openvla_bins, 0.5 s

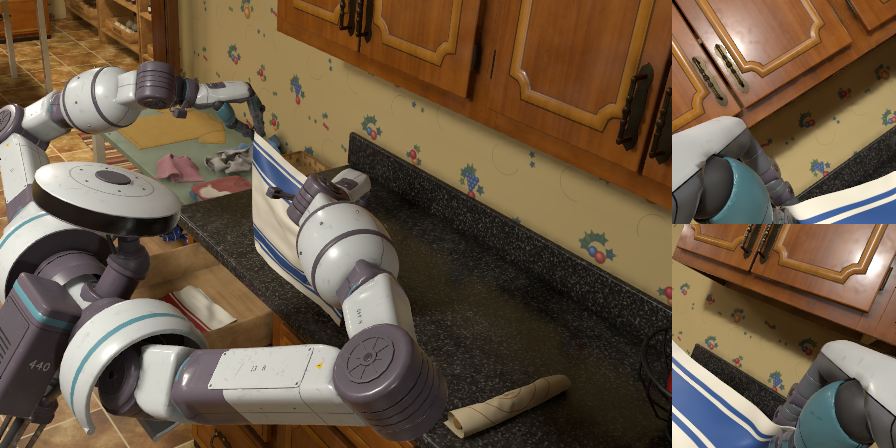R 27 -17 1601, 7 50 86, 53 -75 39, 0, tips 23 50 154, 31 63 155, 8 60 154. L -184 -214 1807, 45 65 61, -78 62 -8, 0, tips 20 -48 154, 30 -63 155, 6 -59 153. Base. Camera 1957, 6 -88 -47

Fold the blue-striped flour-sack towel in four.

112 107 127 123 160 117 1 128 128 128 128 128 128 128 128 128 109 135 151 131 136 129 0 128 128 128 128 128 128 128 128 128 128 128 128
